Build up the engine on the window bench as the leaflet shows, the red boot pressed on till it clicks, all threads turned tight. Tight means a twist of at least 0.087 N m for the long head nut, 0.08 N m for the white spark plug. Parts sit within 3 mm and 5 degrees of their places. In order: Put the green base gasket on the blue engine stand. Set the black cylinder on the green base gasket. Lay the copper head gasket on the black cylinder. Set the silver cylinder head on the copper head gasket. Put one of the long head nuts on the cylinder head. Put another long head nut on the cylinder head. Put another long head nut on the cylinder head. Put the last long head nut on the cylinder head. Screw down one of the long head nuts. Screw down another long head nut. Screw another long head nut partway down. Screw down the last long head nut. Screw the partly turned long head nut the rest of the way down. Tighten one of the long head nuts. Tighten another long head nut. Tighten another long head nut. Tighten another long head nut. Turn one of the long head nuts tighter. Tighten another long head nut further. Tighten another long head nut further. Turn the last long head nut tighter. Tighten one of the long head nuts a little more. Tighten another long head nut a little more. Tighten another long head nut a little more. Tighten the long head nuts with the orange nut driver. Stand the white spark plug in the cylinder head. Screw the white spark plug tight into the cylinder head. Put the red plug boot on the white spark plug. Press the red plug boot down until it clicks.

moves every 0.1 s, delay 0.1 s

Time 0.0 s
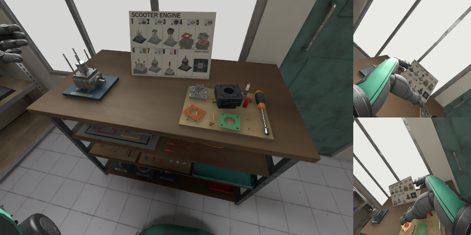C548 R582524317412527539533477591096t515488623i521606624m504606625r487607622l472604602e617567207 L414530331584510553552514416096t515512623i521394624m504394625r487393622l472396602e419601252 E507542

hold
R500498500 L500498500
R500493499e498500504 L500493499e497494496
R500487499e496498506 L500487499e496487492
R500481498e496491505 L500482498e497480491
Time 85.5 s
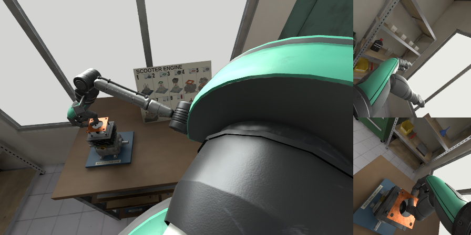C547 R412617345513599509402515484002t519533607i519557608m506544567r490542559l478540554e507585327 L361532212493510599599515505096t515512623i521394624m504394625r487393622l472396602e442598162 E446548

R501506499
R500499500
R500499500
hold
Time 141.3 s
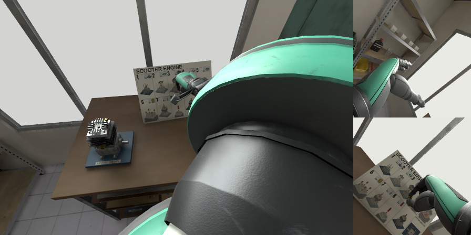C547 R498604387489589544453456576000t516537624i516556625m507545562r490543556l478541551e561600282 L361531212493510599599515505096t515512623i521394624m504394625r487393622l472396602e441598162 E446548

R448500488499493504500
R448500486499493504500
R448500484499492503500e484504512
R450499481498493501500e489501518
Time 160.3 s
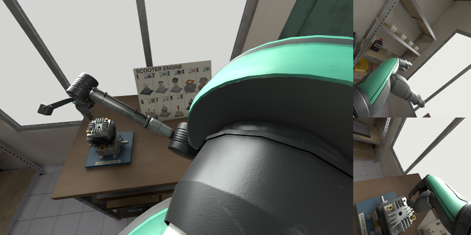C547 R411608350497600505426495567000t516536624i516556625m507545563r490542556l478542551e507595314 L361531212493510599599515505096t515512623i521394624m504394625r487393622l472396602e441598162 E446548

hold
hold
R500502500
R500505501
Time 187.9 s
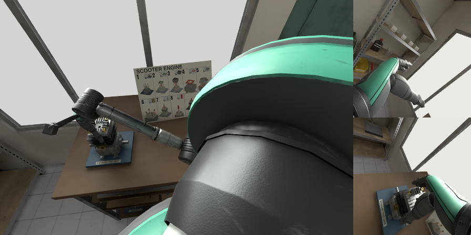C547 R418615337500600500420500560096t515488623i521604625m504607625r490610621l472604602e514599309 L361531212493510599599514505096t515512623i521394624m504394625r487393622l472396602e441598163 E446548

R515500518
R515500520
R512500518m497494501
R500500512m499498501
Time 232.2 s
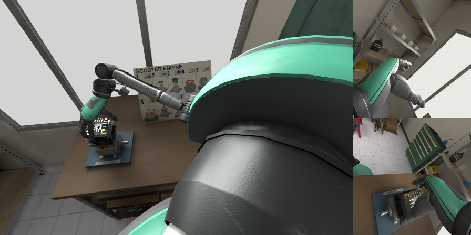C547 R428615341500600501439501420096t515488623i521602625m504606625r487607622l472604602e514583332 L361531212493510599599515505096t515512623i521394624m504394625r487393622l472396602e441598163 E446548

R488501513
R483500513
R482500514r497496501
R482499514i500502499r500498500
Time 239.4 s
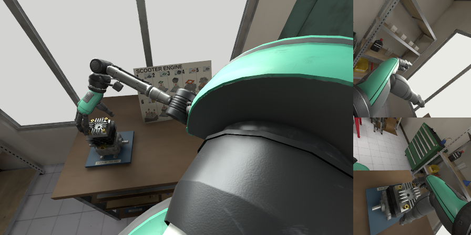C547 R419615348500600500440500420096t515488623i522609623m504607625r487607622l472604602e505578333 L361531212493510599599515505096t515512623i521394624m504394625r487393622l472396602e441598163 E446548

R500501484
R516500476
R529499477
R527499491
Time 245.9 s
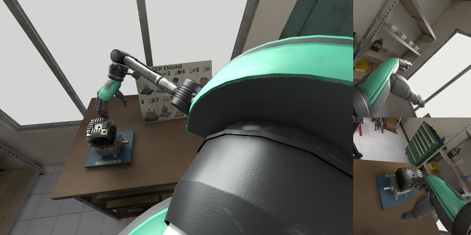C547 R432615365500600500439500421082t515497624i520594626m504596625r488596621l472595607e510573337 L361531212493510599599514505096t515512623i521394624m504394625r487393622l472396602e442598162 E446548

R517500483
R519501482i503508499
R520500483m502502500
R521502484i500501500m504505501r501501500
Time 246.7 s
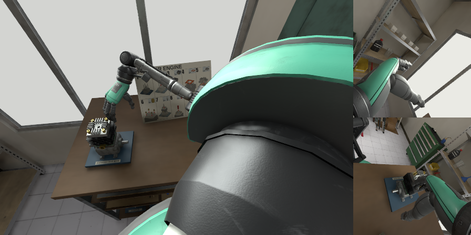C547 R440615363500600500439500421084t515497624i521596625m504597626r488597622l472596607e520578337 L361531212493510599599515505096t515512623i521394624m504394625r487393622l472396602e441598163 E446548

R474500509
R485499494
R500499486
R511498485
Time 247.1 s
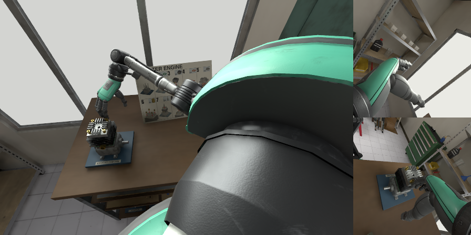C547 R432615365500600500439500421082t515497624i520593626m504596626r487596622l472596607e510573337 L361531212493510599599514505096t515512623i521394624m504394625r487393622l472396602e442598162 E446548

R517499483
R518501482i503508499
R520501483m502502499
R521503484i500501500m506505500
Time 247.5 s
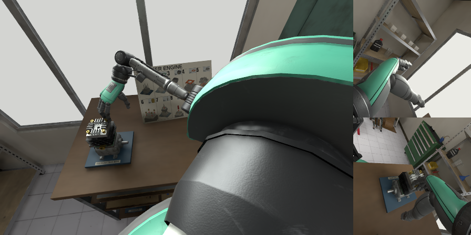C547 R438614360499600501437500422081t515497624i521596625m499590625r486596622l472596607e517578336 L361531211493510599599515505096t515512623i521394624m504394625r487393622l472396602e442598161 E446548

R512502498m505508500
R500500515m502502500r502505499
R483500525i500499500m500499500
R472501523m499499500
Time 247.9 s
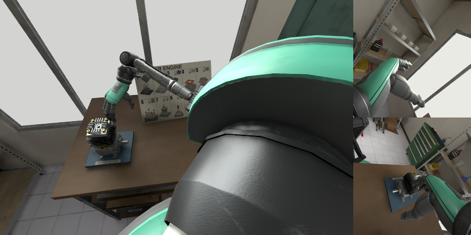C547 R440615363500600500439500421084t515497624i521597625m505597625r487597621l472596607e520578337 L361531212493510599599515505096t515512623i521394624m504394625r487393622l472396602e441598163 E446548

R475500509r500499500
R485499494r500499500
R499499486
R511499485
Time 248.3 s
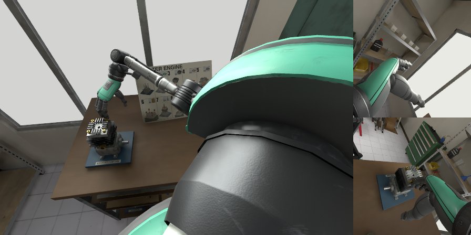C547 R432615365500600500439500421082t515497624i520593626m504596625r488596621l472596607e510573337 L361531212493510599599514505096t515512623i521394624m504394625r487393622l472396602e442598162 E446548

R517500483i502505500
R518501482i503508499
R520501483m502502500
R521502484i500501500m506506501
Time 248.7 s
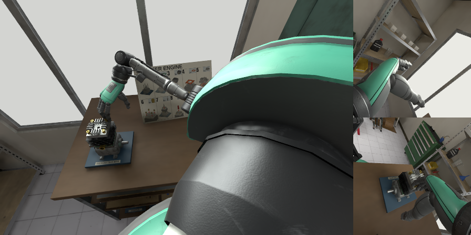C547 R438614360499600501437500422080t515497624i521596625m500590625r487596621l472596607e517578336 L361531211493510599599515505096t515512623i521394624m504394625r487393622l472396602e442598161 E446548

R512502499i500499500m503508500
R500500515m501502500r501504500
R483500525i500499500m500499500
R473501525
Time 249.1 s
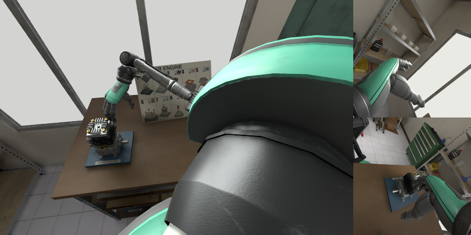C547 R440615363500600500439500421084t515497624i521596625m504597625r488596621l472596607e520578337 L361531212493510599599515505096t515512623i521394624m504394625r487393622l472396602e441598163 E446548

R479501514
R492499504
hold
hold
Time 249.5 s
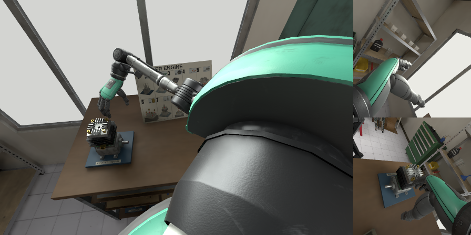C547 R434615368500600500439500421083t515497624i521596625m504596626r488597621l472596607e510573338 L361531212493510599599514505096t515512623i521394624m504394625r487393622l472396602e442598162 E446548

hold
hold
R494501495
R492501490
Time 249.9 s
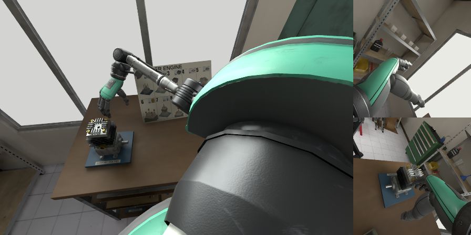C547 R434615368500600500439500421083t515497624i521596625m504596626r488597621l472596607e509573338 L361531212493510599599515505096t515512623i521394624m504394625r487393622l472396602e441598162 E446548

R499500486
R509499485
R515500484i501506499
R518501482i502508499
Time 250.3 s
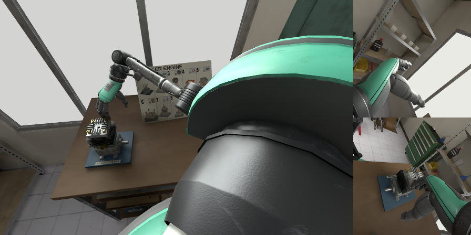C547 R435615363500600500438500421079t515497624i520590626m503594626r488597621l472596607e512576336 L361531211493510599599515505096t515512623i521394624m504394625r487393622l472396602e441598162 E446548

R520501484i501506499m502503500
R521502485499497499500i500501500m505505500
R513502498i500499500m503509500
R501501514m502502499
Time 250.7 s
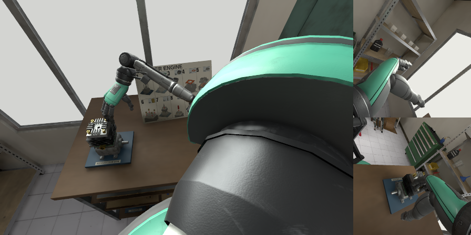C547 R442615358499600500438499422084t515497624i521597625m503596626r486594622l472596607e522580336 L361531212493510599599515505096t515512623i521394624m504394625r487393622l472396602e441598162 E446548

R483500525m501500500
R471501523m500499500
R474501509
R485500494
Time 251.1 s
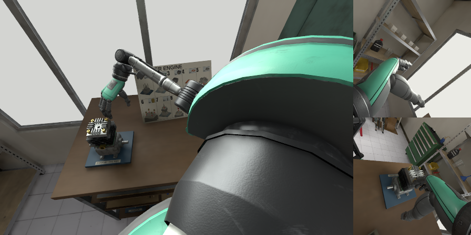C547 R434615367500600499439499421084t515497624i521596625m504597625r487596622l472596607e512574338 L361531212493510599599515505096t515512623i521394624m504394625r487393622l472396602e442598162 E446548

R500499487
R511498485
R517499483i502505500
R519500481i505508499
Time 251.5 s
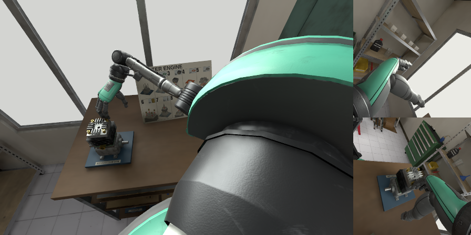C547 R434615363499600501438500422079t515497624i518590626m503594625r487596622l472596607e512576336 L361531211493510599599514505096t515512623i521394624m504394625r487393622l472396602e442598162 E446548

R520500483i503507499
R521501484i501501500m506505500
R512502499i499499500m503508500
R500502515m501501500
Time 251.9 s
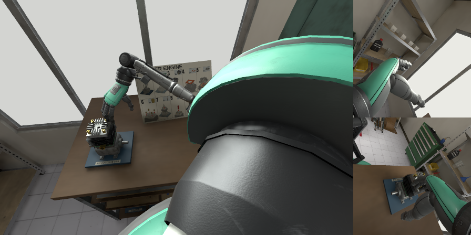C547 R442615358499600500438500421084t515497624i522598625m504596625r487594622l472596607e522580336 L361531212493510599599515505096t515512623i521394624m504394625r487393622l472396602e441598162 E446548

R483500525
R471500524m499499500
R474500509
R485499494
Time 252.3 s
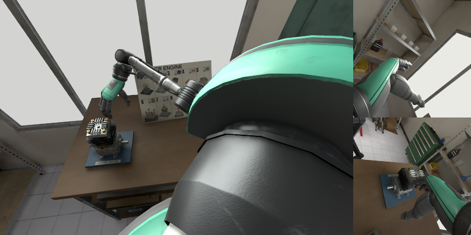C547 R434615367500600499439499421084t515497624i521596625m504596625r487596622l472596607e512574337 L361531212493510599599515505096t515512623i521394624m504394625r487393622l472396602e441598162 E446548

R500499486
R511499485
R517500484i502504500
R519501481i505507500
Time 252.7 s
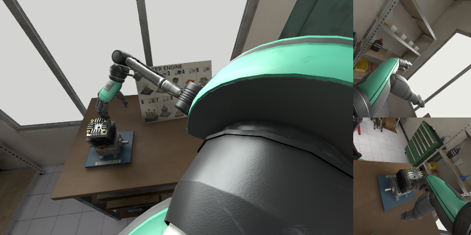C547 R434615363499600500438500421080t515497624i518590626m503594625r487596622l472596607e512576336 L361531211493510599599514505096t515512623i521394624m504394625r487393622l472396602e442598162 E446548

R520500483i503507499
R521502484i501502500m505505501
R512502500i500499500m504506501
R499501516m501501500
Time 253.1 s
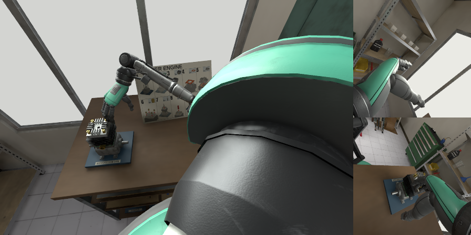C547 R442615358499600500438499421084t515497624i522598625m504596626r487594622l472596607e522580336 L361531212493510599599515505096t515512623i521394624m504394625r487393622l472396602e441598162 E446548

R483500525
R472501523
R475500509
R485499494
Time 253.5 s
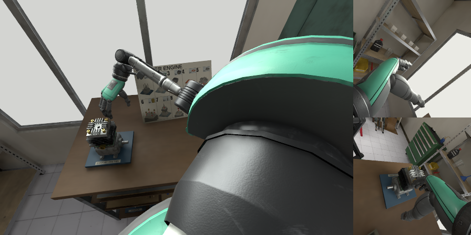C547 R434615367500600499439499421083t515497624i521596626m504596625r487596622l472596607e512574337 L361531212493510599599515505096t515512623i521394624m504394625r487393622l472396602e441598162 E446548

R499499486
R510499485
R517500484i502505499
R520500481i505507499
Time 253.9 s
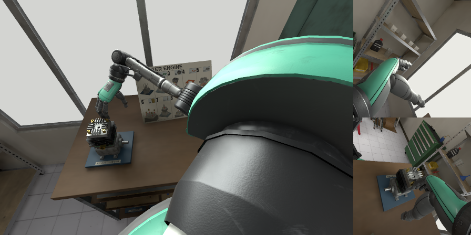C547 R434615363499600501438500422079t515497624i517590626m503594625r487596622l472596607e512576336 L361531211493510599599514505096t515512623i521394624m504394625r487393622l472396602e442598162 E446548

R521499482i503508499e526508499
R521502484i501502500m503506500
R512502500i500499500m502505500
R499502517m500501500
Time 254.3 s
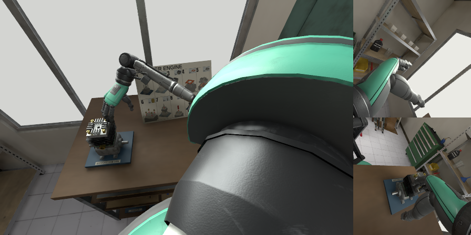C547 R442615358499600500438500421084t515497624i522598625m504596625r487595622l472596607e522579336 L361531212493510599599515505096t515512623i521394624m504394625r487393622l472396602e441598162 E446548

R482501525
R472501523m500499500
R475499509
R485498494
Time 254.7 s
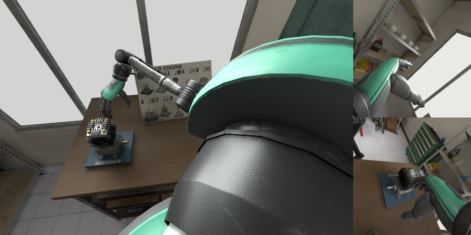C547 R434615367500600499439499421083t515497624i521596625m504596625r487596622l472596607e512574338 L361531212493510599599515505096t515512623i521394624m504394625r487393622l472396602e442598162 E446548

R499499486
R511499485
R517500484i502505500
R520500481i505508500
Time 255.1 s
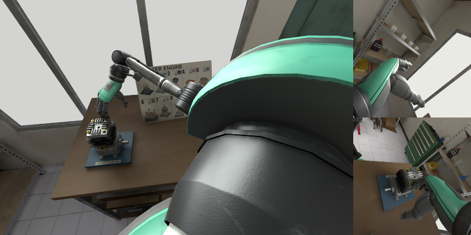C547 R434615363499600501438500422079t515497624i518589626m503594625r487596622l472596607e513575337 L361531211493510599599514505096t515512623i521394624m504394625r487393622l472396602e442598162 E446548

R520499483i503508499m502502500
R521501485i501501500m505505500
R512501500i500499500m503507500
R503501514i499498500m500501500r505500500
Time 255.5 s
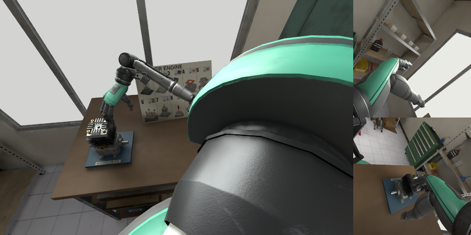C547 R441615359499600501437500422084t515497624i522597625m504596625r480598621l470596607e522579336 L361531212493510599599514505096t515512623i521394624m504394625r487393622l472396602e442598162 E446548

R488501521r506497501
R475500522r502499500
R480500514
R491499505
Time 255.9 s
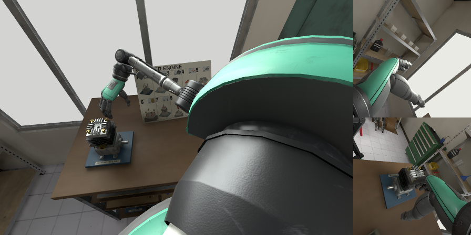C547 R434615368500600500439499421084t515497624i521596625m504597625r487596622l472596607e512574338 L361531212493510599599515505096t515512623i521394624m504394625r487393622l472396602e441598162 E446548

hold
hold
hold
hold
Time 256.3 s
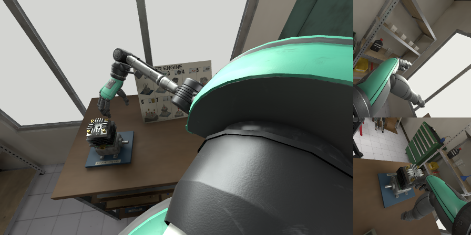C547 R434615368500600500439500421084t515497624i521596625m504596625r488596621l472596607e509573338 L361531212493510599599515505096t515512623i521394624m504394625r487393622l472396602e441598162 E446548

R500489499t500495500i500506500m500505500r500506500l500505497
R498478495t500490498i500509499m500510500r500510500l500508496
R496471483i500509499
R494472470t500495499r500505500l499506497
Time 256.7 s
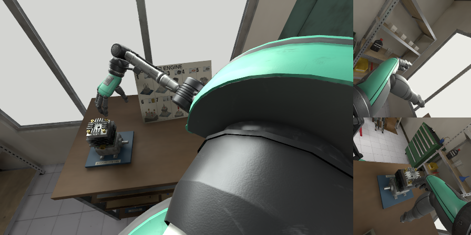C547 R433609366500600500439500421096t515491624i521603625m504603625r488604622l473600605e510572338 L361531212493510599599515505096t515512623i521394624m504394625r487393622l472396602e441598162 E446548

R492481459
R490494454
R490507459
R491516467
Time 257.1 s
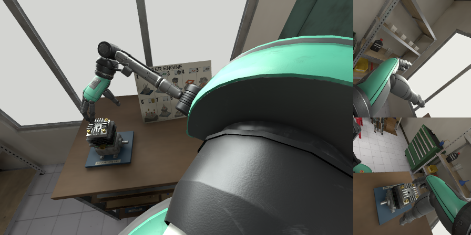C547 R429603349500600501439501421096t515488623i521606624m504606625r488607622l472604602e512577336 L361531212493510599599515505096t515512623i521394624m504394625r487393622l472396602e441598162 E446548

R494517477499500500500
R497513485
R499506493
R500502498
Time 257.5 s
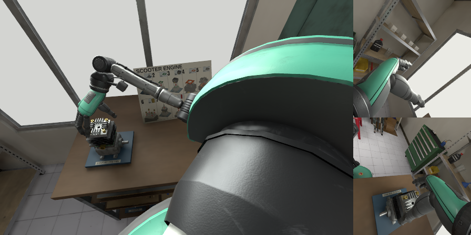C547 R427609340500600500439500421096t515488623i521606624m504606625r488607622l472604602e514582332 L361531212493510599599515505096t515512623i521394624m504394625r487393622l472396602e441598162 E446548

hold
hold
R498511499
R497520500
R503515506
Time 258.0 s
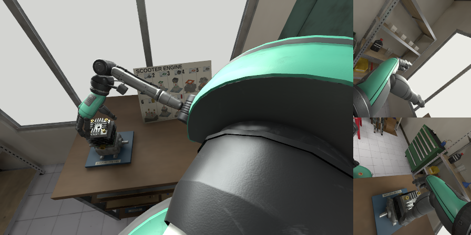C547 R427613339500600500439500421096t515488623i521606624m504606625r488607622l472604602e514583332 L361531212493510599599515505096t515512623i521394624m504394625r487393622l472396602e441598162 E446548

R508505512
R502501514
R491500513
R484499513
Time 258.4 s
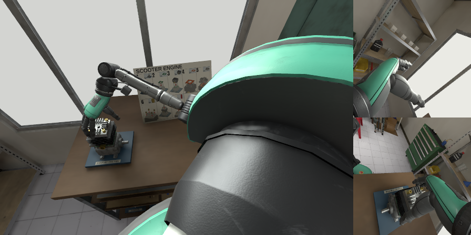C547 R427616343500600500440500420096t515488623i521606624m504607625r490611620l472604602e514583332 L361531212493510599599515505096t515512623i521394624m504394625r487393622l472396602e441598162 E446548

R482499515r498494502
R481500514500501500500
R482500512m497495501r500499500
R488499498i497497501r500501500
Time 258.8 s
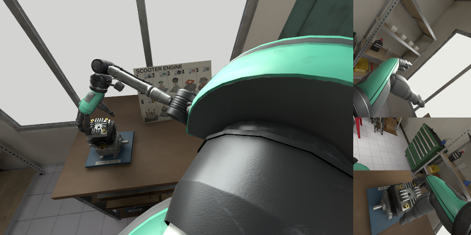C547 R420615349500600499440499420096t515488623i524610623m504607625r488606622l472604602e505578333 L361531212493510599599515505096t515512623i521394624m504394625r487393622l472396602e441598163 E446548

R499500484i497494502
R516500475i499498501
R529499477
R527499491i501501500
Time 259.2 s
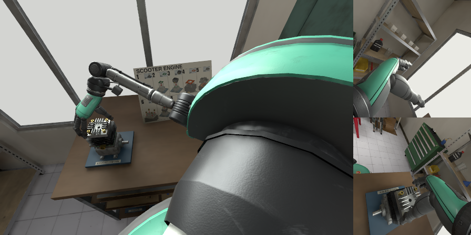C547 R423615342500600500439500421096t515488623i520605624m504606625r488607622l472604602e508581331 L361531212493510599599514505096t515512623i521394624m504394625r487393622l472396602e442598162 E446548

R517499507
R501500514m500501500
R489501514
R483500514r498496501
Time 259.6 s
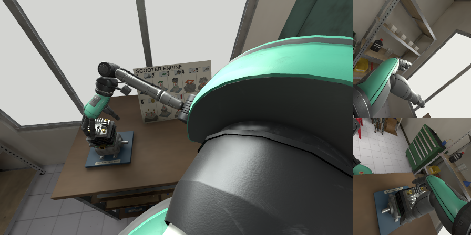C547 R427615343500600500440499420096t515488623i521606624m504607625r490611620l472604602e514583332 L361531212493510599599515505096t515512623i521394624m504394625r487393622l472396602e441598162 E446548

R483500514r498494501
R482500514m497498500r499498500
R483500512i499499500m497495501
R488499498m499498500r500501500
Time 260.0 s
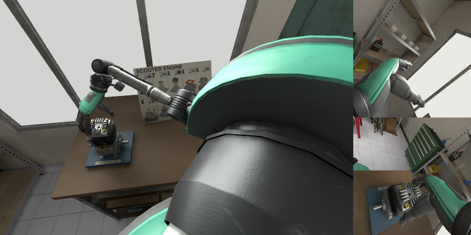C547 R420615349500600499440499420096t515488623i526609623m504607625r487606621l472604602e505578333 L361531212493510599599515505096t515512623i521394624m504394625r487393622l472396602e441598163 E446548

R497500485i495495502
R514502477i498498501m501500500
R528500478i500502499
R528499491
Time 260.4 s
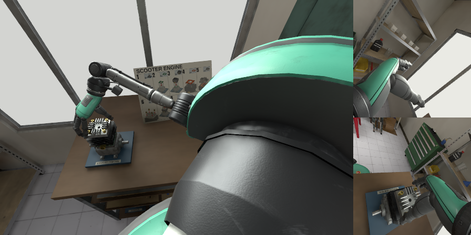C547 R423616342500600500439500421096t515488623i520604625m504606625r487607621l472604602e508580331 L361531212493510599599514505096t515512623i521394624m504394625r487393622l472396602e442598162 E446548

R518499506i501502499
R501500513
R489501514
R483500514
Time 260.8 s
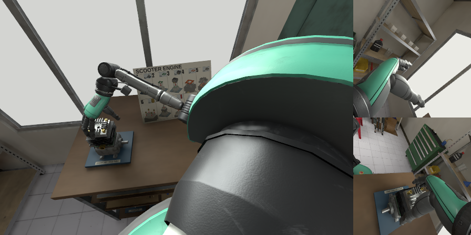C547 R427615343500600499440499420096t515488623i521606624m504606625r490610620l472604602e514583332 L361531212493510599599515505096t515512623i521394624m504394625r487393622l472396602e441598163 E446548

R482499515r497495502
R481500514
R483500512m497495501
R488499498m499499500
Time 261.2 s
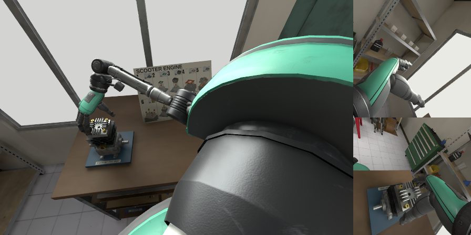C547 R420615349500600499440499420096t515488623i525609623m505607625r487606622l472604602e505578333 L361531212493510599599515505096t515512623i521394624m504394625r487393622l472396602e441598163 E446548

R498500484i497495502
R515500476i499498501r500501500
R528499476
R522499485
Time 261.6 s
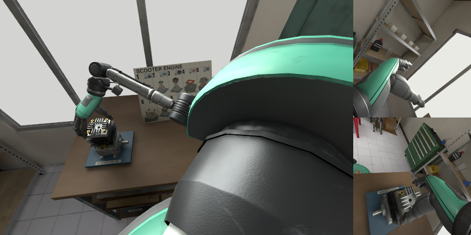C547 R423615342500600500439500421096t515488623i521605624m504606625r487607622l472604602e508581331 L361531212493510599599514505096t515512623i521394624m504394625r487393622l472396602e442598162 E446548

hold
R500500500
hold
R500500501
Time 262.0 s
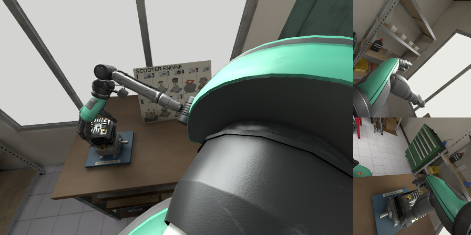C547 R426615339500600500439500421096t515488623i521605624m504606625r487607622l472604602e513583331 L361531212493510599599515505096t515512623i521394624m504394625r487393622l472396602e441598162 E446548

R505500507
R508500512
R500500514500500499500
R490500513r500499500
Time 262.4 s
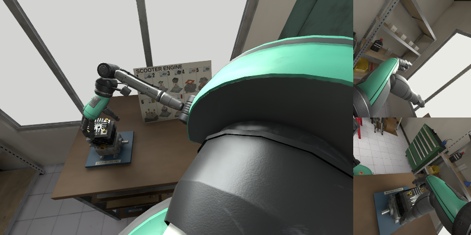C547 R428616342500600500439500421096t515488623i521605624m504606625r488610621l472604602e514583332 L361531212493510599599515505096t515512623i521394624m504394625r487393622l472396602e441598162 E446548

R484500514500500500500r499495501
R483500514
R481500514
R482500511m498495501r500501500
